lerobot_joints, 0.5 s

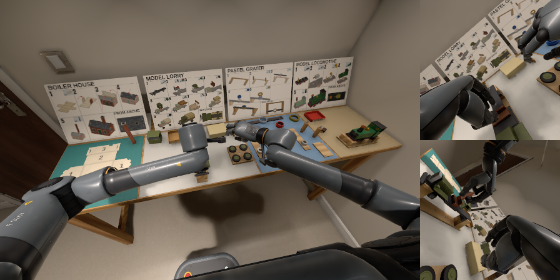R joints 8 67 -33 119 40 -10 -5, 579 -191 121, 60 18 -78, 42 76 50, 27, tips 17 25 123, 26 69 125, 6 68 125, -13 40 66. L joints 51 32 -68 114 19 -92 85, 534 -23 119, 5 -1 -100, -100 -5 -5, 14, tips 17 -32 124, 25 -62 124, 6 -62 125, -13 -40 67. Torso joints 707. Base. Camera 128 -13 609, 67 -11 -74, -16 -99 0
{"right_j1.pos": 7.6, "right_j2.pos": 66.8, "right_j3.pos": -33.0, "right_j4.pos": 119.4, "right_j5.pos": 39.9, "right_j6.pos": -10.4, "right_j7.pos": -5.3, "right_grip.pos": 28, "right_thumb_x.pos": 16.7, "right_thumb_y.pos": 25.1, "right_thumb_z.pos": 123.4, "right_index_x.pos": 25.5, "right_index_y.pos": 68.8, "right_index_z.pos": 124.9, "right_middle_x.pos": 5.6, "right_middle_y.pos": 68.5, "right_middle_z.pos": 124.6, "right_ring_x.pos": -13.1, "right_ring_y.pos": 40.3, "right_ring_z.pos": 66.5, "left_j1.pos": 50.7, "left_j2.pos": 32.5, "left_j3.pos": -67.6, "left_j4.pos": 113.5, "left_j5.pos": 19.2, "left_j6.pos": -91.6, "left_j7.pos": 85.3, "left_grip.pos": 14, "left_thumb_x.pos": 17.3, "left_thumb_y.pos": -31.8, "left_thumb_z.pos": 124.0, "left_index_x.pos": 24.9, "left_index_y.pos": -62.0, "left_index_z.pos": 124.2, "left_middle_x.pos": 5.6, "left_middle_y.pos": -61.6, "left_middle_z.pos": 124.5, "left_ring_x.pos": -13.1, "left_ring_y.pos": -40.1, "left_ring_z.pos": 66.7, "t1.pos": 706.9, "forward.pos": 0.0, "left.pos": 0.0, "turn_left.pos": 0.0}

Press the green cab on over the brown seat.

{"right_j1.pos": 7.6, "right_j2.pos": 66.6, "right_j3.pos": -33.0, "right_j4.pos": 119.4, "right_j5.pos": 39.8, "right_j6.pos": -10.5, "right_j7.pos": -5.4, "right_grip.pos": 28, "right_thumb_x.pos": 16.8, "right_thumb_y.pos": 25.6, "right_thumb_z.pos": 123.4, "right_index_x.pos": 25.1, "right_index_y.pos": 69.7, "right_index_z.pos": 124.8, "right_middle_x.pos": 5.6, "right_middle_y.pos": 69.2, "right_middle_z.pos": 124.6, "right_ring_x.pos": -13.2, "right_ring_y.pos": 40.3, "right_ring_z.pos": 66.6, "left_j1.pos": 52.1, "left_j2.pos": 37.6, "left_j3.pos": -65.3, "left_j4.pos": 114.1, "left_j5.pos": 25.8, "left_j6.pos": -86.9, "left_j7.pos": 75.6, "left_grip.pos": 43, "left_thumb_x.pos": 17.0, "left_thumb_y.pos": -15.6, "left_thumb_z.pos": 123.6, "left_index_x.pos": 26.5, "left_index_y.pos": -77.9, "left_index_z.pos": 124.7, "left_middle_x.pos": 5.6, "left_middle_y.pos": -77.9, "left_middle_z.pos": 124.5, "left_ring_x.pos": -13.3, "left_ring_y.pos": -40.0, "left_ring_z.pos": 65.9, "t1.pos": 707.6, "forward.pos": 0.0, "left.pos": 0.0, "turn_left.pos": 0.0}
